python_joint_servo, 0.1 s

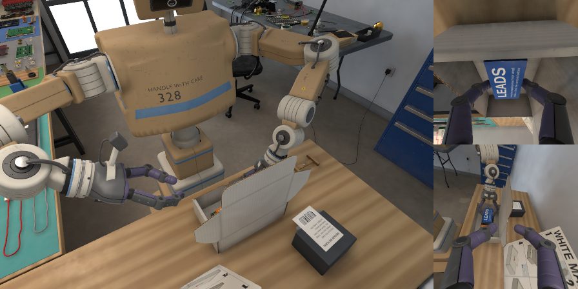R joints 106 52 -80 85 -61 42 143, 479 -192 331, 15 83 -54, 98 -6 18, 29, tips 0 -23 146, 0 23 146. L joints 99 17 -114 88 -42 15 -13, 430 43 62, 0 -46 -89, 100 0 -1, 50, tips 0 35 146, 0 -32 147. Torso joints 446. Base. Camera 774 -245 717, -64 33 -69, 48 88 -3
right.servo_j([1.841, 0.904, -1.395, 1.477, -1.058, 0.740, 2.496])
right.gripper.move(0.029)
right.move_thumb(0.000, -0.023, 0.146)
right.move_index(0.000, 0.023, 0.146)
left.servo_j([1.733, 0.298, -1.983, 1.539, -0.735, 0.267, -0.233])
left.gripper.move(0.050)
left.move_thumb(0.000, 0.035, 0.146)
left.move_index(0.000, -0.032, 0.147)
torso.move(0.446)
base.move(0.000, 0.000, 0.000)

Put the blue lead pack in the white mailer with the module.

right.gripper.move(0.030)
left.servo_j([1.686, 0.292, -1.998, 1.518, -0.709, 0.235, -0.258])
left.gripper.move(0.035)
left.move_thumb(0.000, 0.027, 0.145)
left.move_index(0.000, -0.021, 0.145)
